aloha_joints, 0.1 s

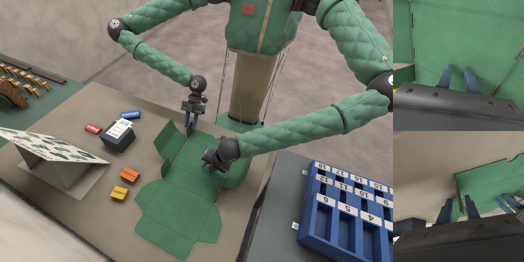R joints 71 48 -105 127 -156 73 -83, 645 -136 55, 59 5 -80, 1 100 7, 30. L joints 80 32 -106 90 96 -49 53, 803 31 21, 0 -40 -92, 0 92 -40, 29. Torso joints 748. Base. Camera 1186 188 781, -56 -30 -77, -43 90 -3
[1.400, 0.560, -1.858, 1.571, 1.673, -0.850, 0.921, 0.27, 1.245, 0.840, -1.825, 2.224, -2.727, 1.267, -1.443, 0.28, 0.748, 0.000, 0.000, 0.000]

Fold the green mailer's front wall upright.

[1.387, 0.558, -1.856, 1.563, 1.675, -0.838, 0.909, 0.27, 1.247, 0.841, -1.824, 2.225, -2.723, 1.267, -1.445, 0.28, 0.747, 0.000, 0.000, 0.000]
